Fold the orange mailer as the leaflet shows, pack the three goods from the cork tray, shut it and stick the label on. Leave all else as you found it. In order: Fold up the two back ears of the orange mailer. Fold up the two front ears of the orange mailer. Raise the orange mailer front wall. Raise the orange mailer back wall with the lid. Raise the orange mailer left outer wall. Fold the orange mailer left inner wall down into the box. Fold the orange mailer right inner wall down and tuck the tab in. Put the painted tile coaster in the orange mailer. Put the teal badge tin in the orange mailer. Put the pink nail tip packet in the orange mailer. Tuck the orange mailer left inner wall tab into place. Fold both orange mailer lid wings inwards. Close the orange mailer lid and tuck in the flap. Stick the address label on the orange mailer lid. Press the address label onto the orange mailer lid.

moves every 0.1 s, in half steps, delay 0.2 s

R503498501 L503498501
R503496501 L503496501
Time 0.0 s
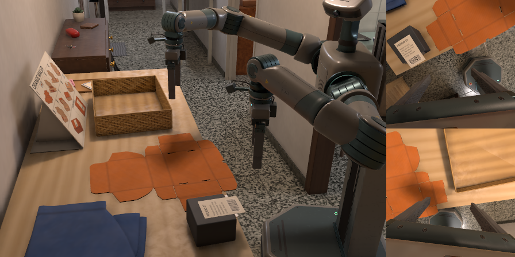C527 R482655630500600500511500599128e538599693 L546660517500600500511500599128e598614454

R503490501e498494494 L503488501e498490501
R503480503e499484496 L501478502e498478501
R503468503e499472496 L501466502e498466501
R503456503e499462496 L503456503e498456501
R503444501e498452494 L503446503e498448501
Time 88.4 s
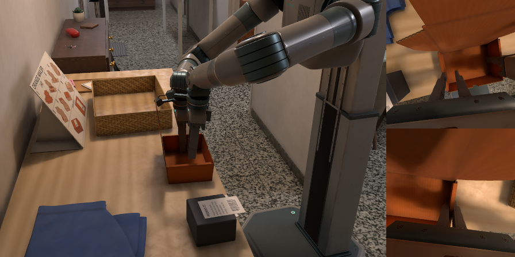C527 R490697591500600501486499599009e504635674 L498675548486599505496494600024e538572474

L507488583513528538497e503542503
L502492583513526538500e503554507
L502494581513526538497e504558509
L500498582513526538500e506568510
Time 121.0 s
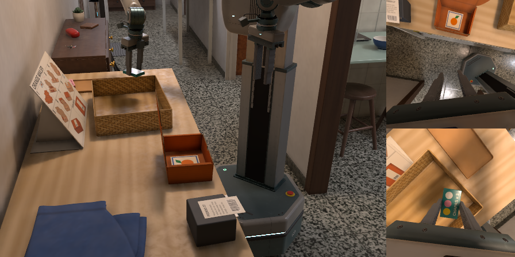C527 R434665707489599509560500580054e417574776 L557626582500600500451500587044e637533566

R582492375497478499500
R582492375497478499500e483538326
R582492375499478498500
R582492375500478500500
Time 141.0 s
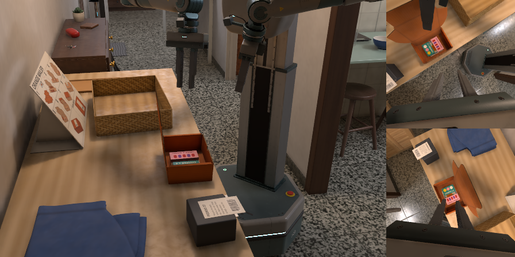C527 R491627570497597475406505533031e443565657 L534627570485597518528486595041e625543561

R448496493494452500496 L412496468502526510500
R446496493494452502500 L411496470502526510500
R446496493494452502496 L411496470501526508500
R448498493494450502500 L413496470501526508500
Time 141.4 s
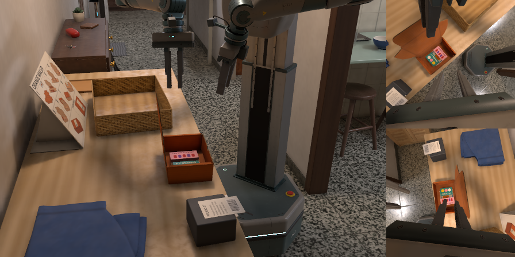C527 R482627569504596472400506507024e438566662 L520627565484596523543485589041e612546560

R448498493493450503496 L413496470503526507500
R448498494493452503500 L413498470503526507500e397526510
R447496495493452503496 L413498470503526507500
R447494495494452502500 L413496470502526510500
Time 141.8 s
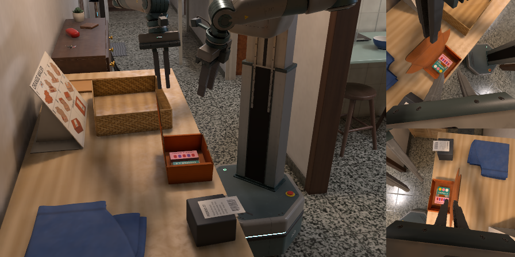C527 R474627567510595471402504479016e434568666 L505627560484595528556486581041e596550561

R447496495494452502497 L416496471502526510500
R448496494494452502500 L422496470501524508500
R455498494494456502493e504502494 L432498475502520506500
R462496496494462502500 L445498481500516504500
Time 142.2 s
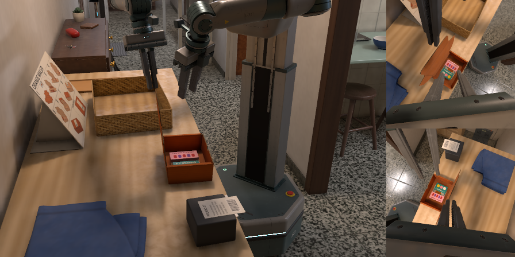C527 R465627566517595472412502453008e433570668 L491627555484593532568487572041e579555564

R473496498496472501500 L461498489500512504500
hold
R496496501
hold
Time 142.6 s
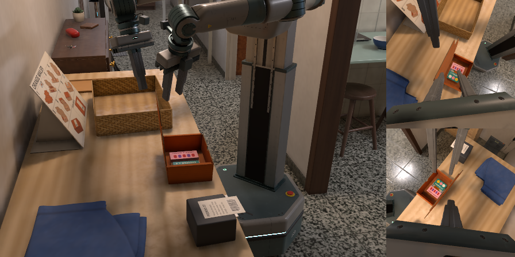C527 R458627565522594474423500436000e433569668 L482626551485593535575488565041e567558569

hold
hold
hold
hold
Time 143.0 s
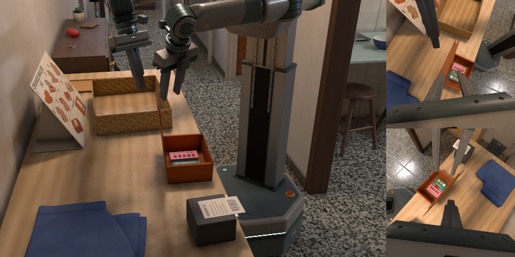C527 R458627565522594474424500435000e433569668 L481626551485593534576488564041e567558569

R501498504 L501498504
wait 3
L501498504
B500504497
B501511493
B502520487
B503529483
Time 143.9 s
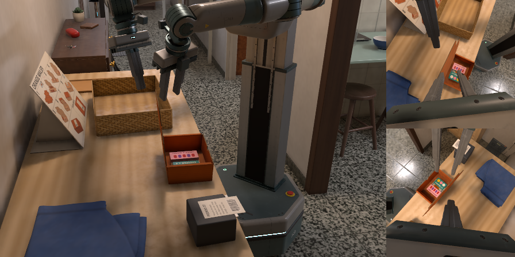C527 R458627566522594474424500435000e434569668 L481626551485593534576488564041e567558568

B504537478
B506544473
B507551468
R501498502 B507557464
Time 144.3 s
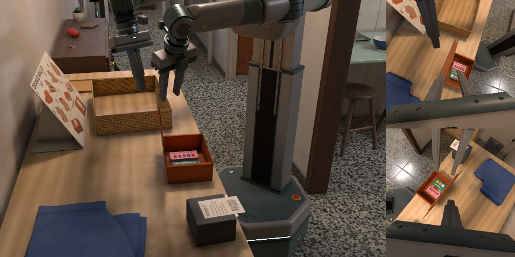C527 R460627564521594473420500440000e442569667 L482626548487593535579488560041e568559559

B508562461
B509566459
B509569457
B509572455
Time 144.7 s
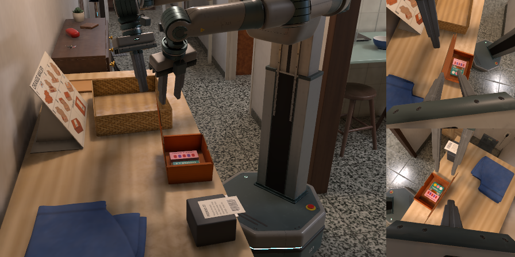C527 R461627560518594471414500448000e455569664 L482626542491593536585488551041e569559543

B510574454
B511574454
B510573454
B510572455
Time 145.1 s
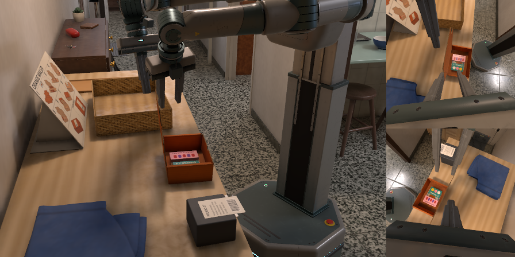C527 R464626554514594469408500460000e471569659 L482626534496593537591488540041e569559524

B509570456
B509566459
B508561462
B507556465
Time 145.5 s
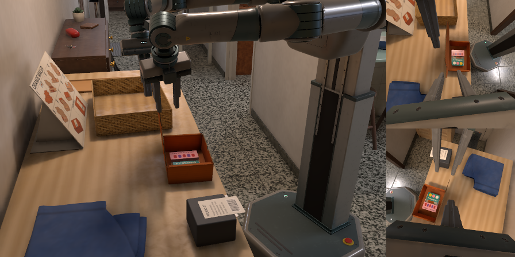C527 R466627548509594467404500473000e486569652 L480626526501593538596488526041e565559506

B506550468
B505543473
B504536478
B503528483
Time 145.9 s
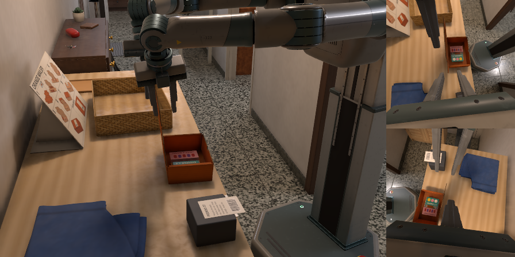C527 R466627544506594467402500482000e496569646 L479627520504593537598488517041e561559493

B502520487
B501511493
hold
hold
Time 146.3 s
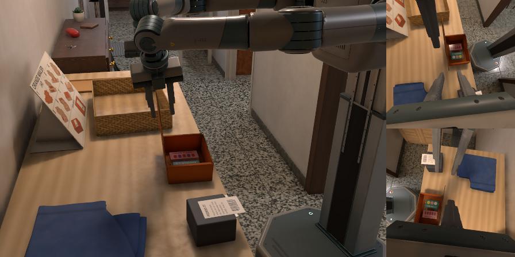C527 R466627542505594466401500486000e500569643 L478627518506593537598488514041e560558487

hold
hold
hold
hold
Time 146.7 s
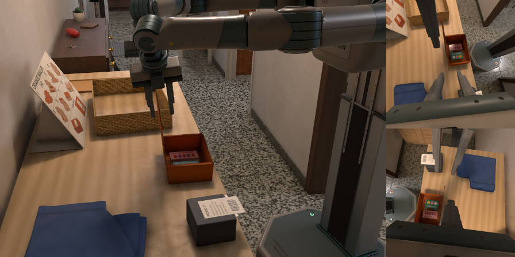C527 R466627543505594466401500486000e500569643 L478626519506593537598488513041e560558487

hold
hold
hold
R507512502 L505520502
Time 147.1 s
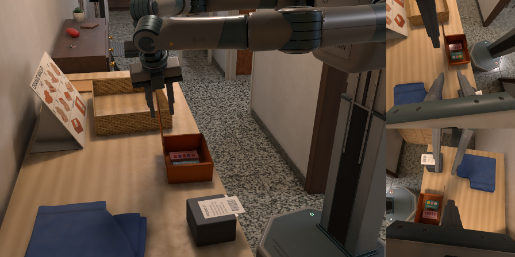C527 R466627543505594466401500486000e500569643 L478626518506593537598488514041e560558487

R511528500 L507546502
R515542500500498500500 L509582501
R515544500 L509608501501500502497
R511532500 L509624501e498574507
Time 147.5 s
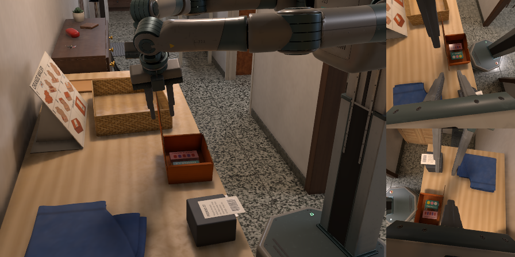C527 R467630543505594466401500486000e500572643 L478632518506593537598488514041e560562487

L510632503499498503500e494574513
L510632509499498503500
L507624519499498503486
L504596537
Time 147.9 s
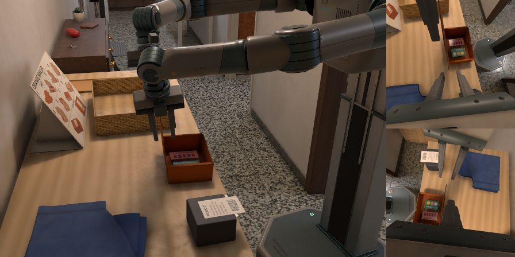C527 R468634542505594466401500485000e500574643 L479651518505593537598489514038e560573487

L499562552
L497528546
R505496502 L499510530498500501476
R514496503
